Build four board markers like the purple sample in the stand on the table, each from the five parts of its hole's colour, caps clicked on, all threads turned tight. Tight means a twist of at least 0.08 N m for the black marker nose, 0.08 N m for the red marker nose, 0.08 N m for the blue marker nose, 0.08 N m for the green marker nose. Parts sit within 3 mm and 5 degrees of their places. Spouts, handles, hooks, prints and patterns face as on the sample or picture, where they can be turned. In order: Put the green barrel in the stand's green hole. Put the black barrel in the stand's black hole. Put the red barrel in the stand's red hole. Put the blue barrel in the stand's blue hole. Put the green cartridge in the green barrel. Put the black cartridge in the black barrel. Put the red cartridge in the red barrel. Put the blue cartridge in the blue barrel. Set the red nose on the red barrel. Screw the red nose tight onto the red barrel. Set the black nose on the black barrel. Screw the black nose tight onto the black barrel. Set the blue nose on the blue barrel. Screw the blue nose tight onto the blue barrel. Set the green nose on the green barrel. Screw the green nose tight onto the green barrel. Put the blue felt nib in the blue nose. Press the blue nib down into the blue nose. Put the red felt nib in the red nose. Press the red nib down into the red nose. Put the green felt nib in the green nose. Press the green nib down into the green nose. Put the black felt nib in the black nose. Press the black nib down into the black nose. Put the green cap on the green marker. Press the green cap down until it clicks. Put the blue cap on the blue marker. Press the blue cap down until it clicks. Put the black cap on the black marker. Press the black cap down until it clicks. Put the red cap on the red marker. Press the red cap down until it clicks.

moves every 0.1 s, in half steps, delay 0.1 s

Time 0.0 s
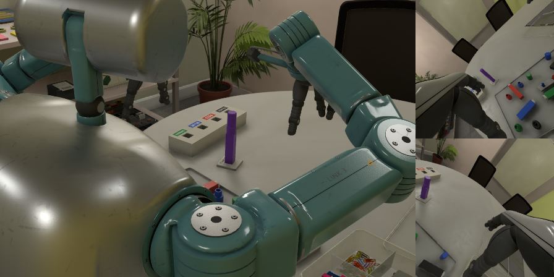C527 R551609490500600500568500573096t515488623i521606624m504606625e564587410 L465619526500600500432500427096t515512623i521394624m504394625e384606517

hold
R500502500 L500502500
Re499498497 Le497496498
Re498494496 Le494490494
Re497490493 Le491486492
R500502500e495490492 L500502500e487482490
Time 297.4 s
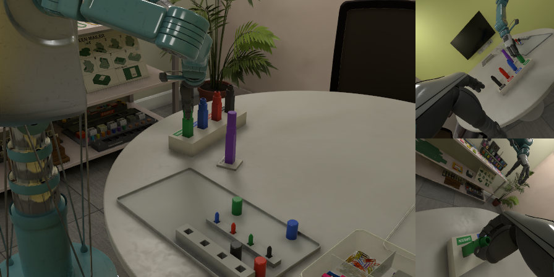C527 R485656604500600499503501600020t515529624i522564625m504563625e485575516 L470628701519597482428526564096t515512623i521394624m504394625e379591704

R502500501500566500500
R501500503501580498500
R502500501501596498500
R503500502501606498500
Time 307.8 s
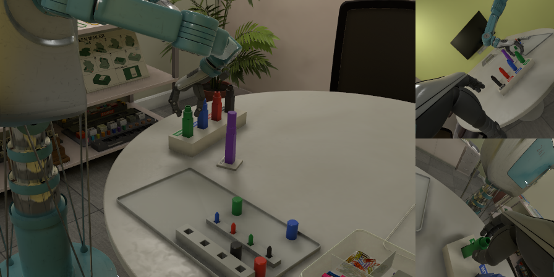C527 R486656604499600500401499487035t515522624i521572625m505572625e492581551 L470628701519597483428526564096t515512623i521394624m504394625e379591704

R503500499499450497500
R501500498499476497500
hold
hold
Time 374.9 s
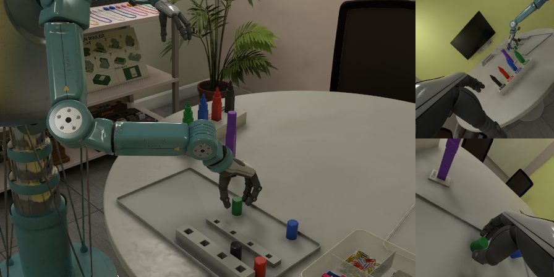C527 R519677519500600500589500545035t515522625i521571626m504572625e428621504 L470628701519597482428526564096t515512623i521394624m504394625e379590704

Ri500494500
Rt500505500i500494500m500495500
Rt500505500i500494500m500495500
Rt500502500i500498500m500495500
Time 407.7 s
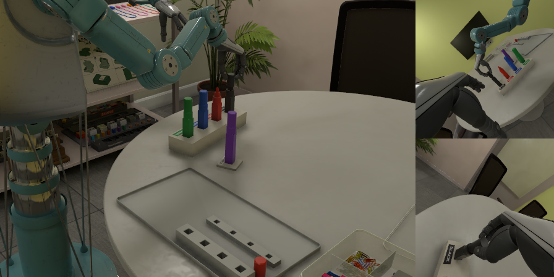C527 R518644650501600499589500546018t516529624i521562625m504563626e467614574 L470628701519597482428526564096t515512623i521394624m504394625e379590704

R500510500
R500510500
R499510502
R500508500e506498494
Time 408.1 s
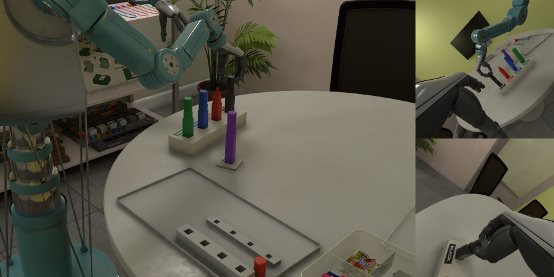C527 R518647650501600499589499546018t516529624i521562625m504563626e468613573 L470628701519597482428526564096t515512623i521394624m504394625e379590704

R500506500e509496494
hold
hold
Rt502510497m500496498
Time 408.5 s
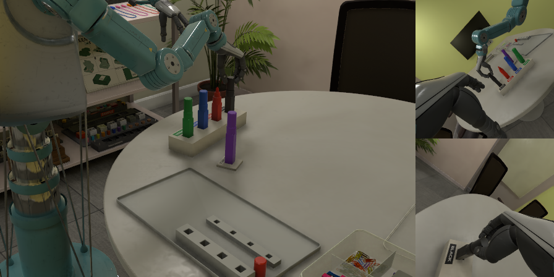C527 R518647651501600499589499546018t516529624i521562625m504563625e469613573 L470628701519597482428526564096t515512623i521394624m504394625e379590704

Rt502507499i500496499m500497499
Rt500502500i500499500m500499500
R501504498t499500500i500501500m500501500
Rt499499500i500501500m500502500
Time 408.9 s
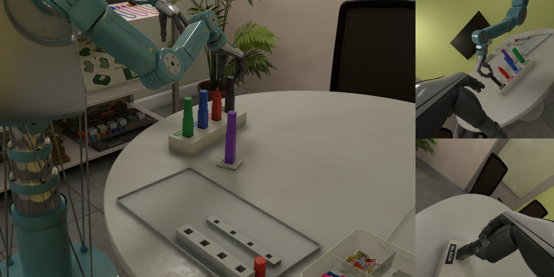C527 R518647651501600499589499546020t516528625i521563625m504563625e469613573 L470628701519597482428526564096t515512623i521394624m504394625e379590704

R501500498t500498500i500502500m500502500
R501476498502500501500t500498500i500503500m500503500
R504450500t500495500i500506500m500507500
R525458508501500503500i500506500m500507500
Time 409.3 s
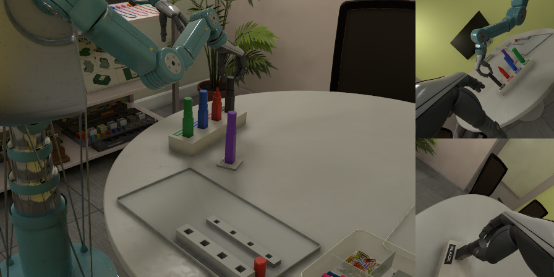C527 R519641651501600500589499546029t516524625i521568625m504569625e470612573 L470628701519597482428526564096t515512623i521394624m504394625e379590704

R544484515i500505500
R535502512
R514510504
R500514500
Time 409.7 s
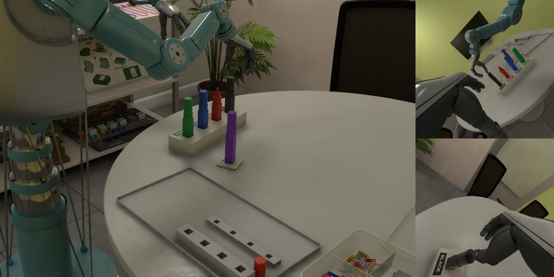C527 R525641653499600500589501546034t516523625i521572625m504572625e472607577 L470628701519597482428526564096t515512623i521394624m504394625e379590704

R498516499t500499500
R500514500
R500520500
R498524499t499499500
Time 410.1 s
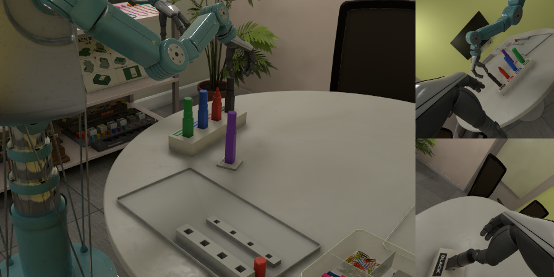C527 R525642653500600500589500546035t515522624i521572625m504572625e472608577 L470628701519597483428526564096t515512623i521394624m504394625e379590704

R499528497
hold
hold
hold
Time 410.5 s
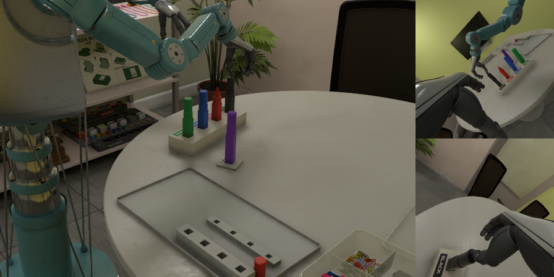C527 R525642653499600501589500546034t514522624i521572625m504572625e472607577 L470628701519597482428526564096t515512623i521394624m504394625e379590704

R498530496t501498501
R498532496
hold
R499532495t501498502
hold
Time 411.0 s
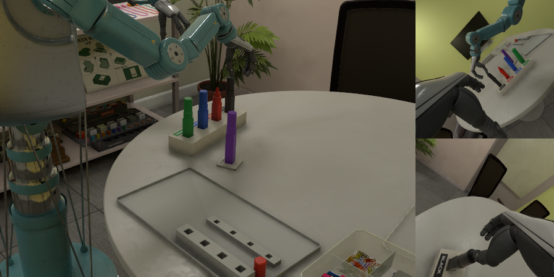C527 R525642653499600501589500546034t515523624i521572625m504572625e472607577 L470628701520597483428526564096t515512623i521394624m504394625e379590704

hold
hold
Rt502498501
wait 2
R499508486t502498500
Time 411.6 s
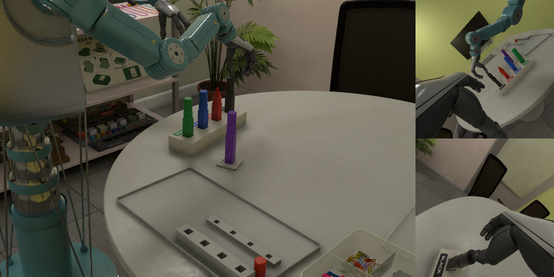C527 R525642653499600501589501546035t514522625i521572625m504572625e472607577 L470628701520597483428526564096t515512623i521394624m504394625e379590704

R502486471499504497500
R508480441500506496500
R513484410501510498500t500501500
R520498383500514500500t499502500
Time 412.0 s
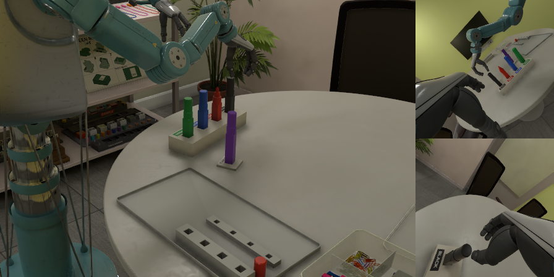C527 R526639641500600500591500542037t516520625i521572625m504572625e473611567 L470628701519597482428526564096t515512623i521394624m504394625e379590704

R529504372500516500500
R531506369500518500500e503508396
R531508369500518500500
R531510369498520499500
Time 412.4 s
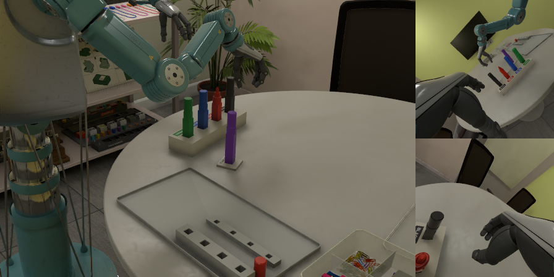C527 R532640617500600501595500532035t515522625i521572625m504572625e473613545 L470628701519597482428526564096t515512623i521394624m504394625e379590704

R533510370497522501500
R531510369499522502500
R526512368500522500500
R522514368500524500500
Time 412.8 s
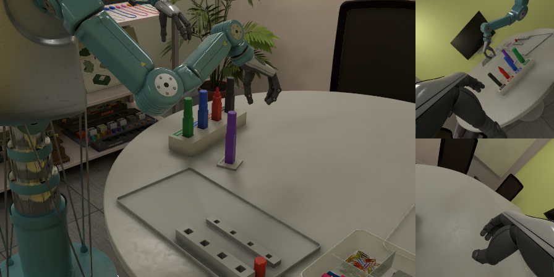C527 R539642585500600500599500515035t515522625i521572625m504572625e469612526 L470628701519597482428526564096t515512623i521394624m504394625e379590704

R518514368500526500500
R513514367498526499500
R509514367497526501500
R504516367499526502500
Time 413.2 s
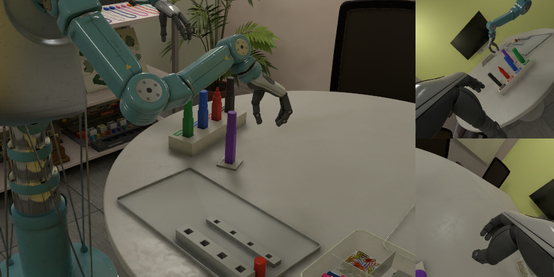C527 R541645560500600500600500498035t515522625i521572625m504572625e462609510 L470628701519597482428526564096t515512623i521394624m504394625e379590704

R498518365500526500500
R491518365498524499500
R487518368498524499500
R484520369499524502500
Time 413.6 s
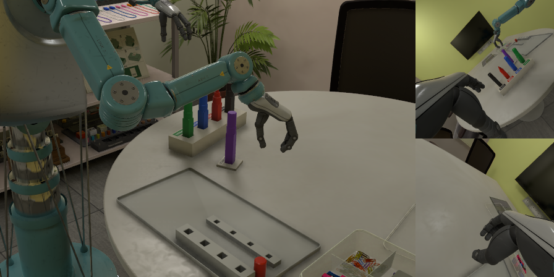C527 R540648531500600500598500480035t515522625i521572625m504572625e451607499 L470628701519597482428526564096t515512623i521394624m504394625e379590704

R480522368499524502500
R477524369498524499500
R474526369498522499500
R473528371497520501500e463492480
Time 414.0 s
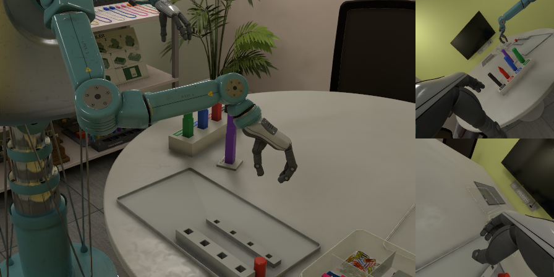C527 R535654500500600501592500461035t515522625i521572625m504572625e441607494 L470628701519597482428526564096t515512623i521394624m504394625e379590704

R474530374499518502500
R477534376500518500500
R479538384498516499500
R485540406498512499500
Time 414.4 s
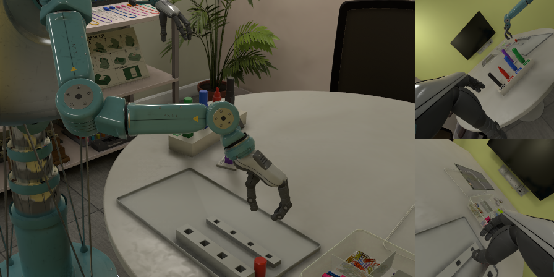C527 R530660476500600501587501451035t515522625i521572625m504572625e436605491 L470628701519597482428526564096t515512623i521394624m504394625e379590704

R491540431498508499500
R497536458498506499500
R498530480
R499518495
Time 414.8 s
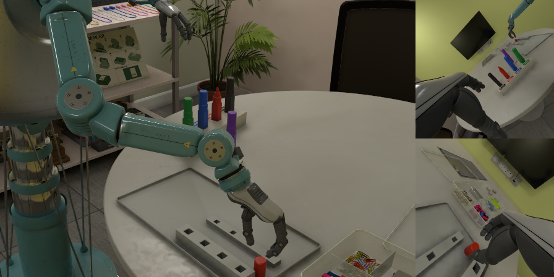C527 R529668463500600500584500446035t515522625i521572625m504572625e439606492 L470628701519597482428526564096t515512623i521394624m504394625e379590704

hold
hold
hold
hold
R500510500
